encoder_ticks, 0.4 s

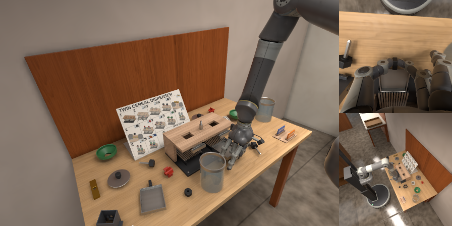R joints 19 64 7 110 -40 8 -71, 508 -88 42, 3 3 -100, 0 100 3, 7, tips 0 -17 175, 30 97 176, 0 13 177, -30 95 176. Torso joints 920. Base. Camera 99 524 678, 76 -44 -48, -53 -84 -8
2265,2773,2131,3296,1596,2143,1243,7,0,-17,175,30,97,176,0,13,177,-30,95,176,920,0,0,2048

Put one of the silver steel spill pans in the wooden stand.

2278,2785,2153,3257,1589,2182,1223,0,0,7,162,30,97,176,0,-25,154,-30,95,176,920,0,0,2048
